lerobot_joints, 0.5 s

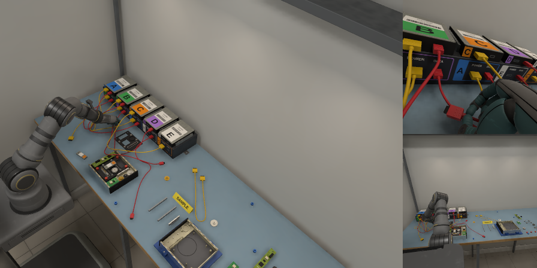R joints -1 46 34 101 79 -47 -26, 566 184 26, 32 27 -91, 71 -70 4, 0, tips 15 35 91, 15 47 92, 5 37 55. Torso joints 564. Base. Camera -49 -870 1203, 55 43 -72, 69 -72 10
{"j1.pos": -0.8, "j2.pos": 46.4, "j3.pos": 33.7, "j4.pos": 101.4, "j5.pos": 78.6, "j6.pos": -47.1, "j7.pos": -25.6, "grip.pos": 0, "thumb_x.pos": 14.7, "thumb_y.pos": 34.9, "thumb_z.pos": 91.0, "index_x.pos": 15.5, "index_y.pos": 46.8, "index_z.pos": 91.6, "middle_x.pos": 5.4, "middle_y.pos": 36.7, "middle_z.pos": 55.2, "t1.pos": 563.6, "forward.pos": 0.0, "left.pos": 0.0, "turn_left.pos": 0.0}

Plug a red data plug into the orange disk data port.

{"j1.pos": 1.0, "j2.pos": 41.6, "j3.pos": 35.4, "j4.pos": 103.7, "j5.pos": 82.5, "j6.pos": -46.7, "j7.pos": -28.8, "grip.pos": 0, "thumb_x.pos": 16.4, "thumb_y.pos": 43.4, "thumb_z.pos": 86.1, "index_x.pos": 17.3, "index_y.pos": 39.3, "index_z.pos": 87.8, "middle_x.pos": 5.4, "middle_y.pos": 37.7, "middle_z.pos": 53.2, "t1.pos": 563.6, "forward.pos": 0.0, "left.pos": 0.2, "turn_left.pos": 0.0}
